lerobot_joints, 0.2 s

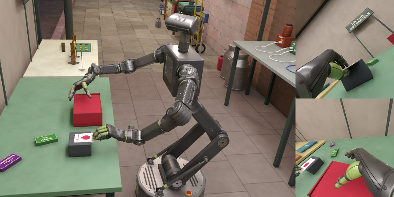R joints 58 23 -54 72 81 -38 36, 635 12 137, -7 82 -56, 99 12 6, 96, tips 15 -10 123, 21 104 125, 4 105 126, -12 105 121, -27 100 105. L joints 69 67 -118 99 -66 -67 148, 554 358 78, 90 -2 -44, -44 2 -90, 8, tips 15 -35 125, 21 -57 126, 4 -59 125, -13 -59 122, -28 -60 109. Torso joints 382. Base. Camera 581 1662 964, -19 -87 -45, -98 18 6
{"right_j1.pos": 58.4, "right_j2.pos": 23.2, "right_j3.pos": -54.1, "right_j4.pos": 71.6, "right_j5.pos": 81.5, "right_j6.pos": -37.7, "right_j7.pos": 36.4, "right_grip.pos": 100, "right_thumb_x.pos": 14.7, "right_thumb_y.pos": -10.2, "right_thumb_z.pos": 123.2, "right_index_x.pos": 21.1, "right_index_y.pos": 104.3, "right_index_z.pos": 124.7, "right_middle_x.pos": 3.8, "right_middle_y.pos": 104.6, "right_middle_z.pos": 125.5, "right_ring_x.pos": -12.1, "right_ring_y.pos": 104.8, "right_ring_z.pos": 121.2, "right_little_x.pos": -27.2, "right_little_y.pos": 99.9, "right_little_z.pos": 104.6, "left_j1.pos": 69.3, "left_j2.pos": 66.7, "left_j3.pos": -118.2, "left_j4.pos": 99.2, "left_j5.pos": -65.7, "left_j6.pos": -67.1, "left_j7.pos": 148.1, "left_grip.pos": 8, "left_thumb_x.pos": 14.9, "left_thumb_y.pos": -35.2, "left_thumb_z.pos": 124.6, "left_index_x.pos": 21.1, "left_index_y.pos": -57.4, "left_index_z.pos": 125.8, "left_middle_x.pos": 3.8, "left_middle_y.pos": -58.6, "left_middle_z.pos": 125.5, "left_ring_x.pos": -12.7, "left_ring_y.pos": -58.9, "left_ring_z.pos": 121.8, "left_little_x.pos": -28.0, "left_little_y.pos": -60.1, "left_little_z.pos": 109.4, "t1.pos": 381.5, "forward.pos": 0.0, "left.pos": 0.0, "turn_left.pos": 0.0}

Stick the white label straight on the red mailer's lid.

{"right_j1.pos": 58.3, "right_j2.pos": 23.2, "right_j3.pos": -54.1, "right_j4.pos": 71.5, "right_j5.pos": 81.6, "right_j6.pos": -37.6, "right_j7.pos": 36.3, "right_grip.pos": 100, "right_thumb_x.pos": 14.0, "right_thumb_y.pos": -9.5, "right_thumb_z.pos": 124.1, "right_index_x.pos": 21.0, "right_index_y.pos": 104.3, "right_index_z.pos": 124.7, "right_middle_x.pos": 3.8, "right_middle_y.pos": 105.5, "right_middle_z.pos": 125.4, "right_ring_x.pos": -12.1, "right_ring_y.pos": 104.6, "right_ring_z.pos": 121.2, "right_little_x.pos": -28.5, "right_little_y.pos": 102.5, "right_little_z.pos": 103.3, "left_j1.pos": 69.3, "left_j2.pos": 66.7, "left_j3.pos": -118.2, "left_j4.pos": 99.2, "left_j5.pos": -65.6, "left_j6.pos": -67.1, "left_j7.pos": 148.1, "left_grip.pos": 0, "left_thumb_x.pos": 14.9, "left_thumb_y.pos": -40.2, "left_thumb_z.pos": 124.6, "left_index_x.pos": 21.1, "left_index_y.pos": -50.4, "left_index_z.pos": 125.9, "left_middle_x.pos": 3.8, "left_middle_y.pos": -53.6, "left_middle_z.pos": 125.5, "left_ring_x.pos": -12.7, "left_ring_y.pos": -52.9, "left_ring_z.pos": 121.8, "left_little_x.pos": -28.0, "left_little_y.pos": -54.0, "left_little_z.pos": 109.4, "t1.pos": 381.5, "forward.pos": 0.0, "left.pos": -0.1, "turn_left.pos": 0.0}
